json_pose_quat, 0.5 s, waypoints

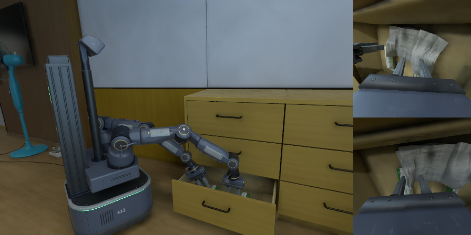R 557 -553 189, 5 -1 -100, -43 90 -2, 35. L 486 -391 193, 24 -52 -82, -36 74 -57, 36. Camera -258 -1247 921, 53 81 -24, 83 -56 -5
{"right": {"position": [0.557, -0.553, 0.189], "rotation": [0.022, -0.221, 0.975, -0.008], "gripper": 0.035}, "left": {"position": [0.486, -0.391, 0.193], "rotation": [0.063, -0.213, 0.930, -0.294], "gripper": 0.036}}

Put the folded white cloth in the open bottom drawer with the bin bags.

{"right": {"position": [0.558, -0.564, 0.292], "rotation": [0.002, -0.221, 0.975, 0.002]}, "left": {"position": [0.474, -0.391, 0.291], "rotation": [0.085, -0.218, 0.938, -0.254]}}
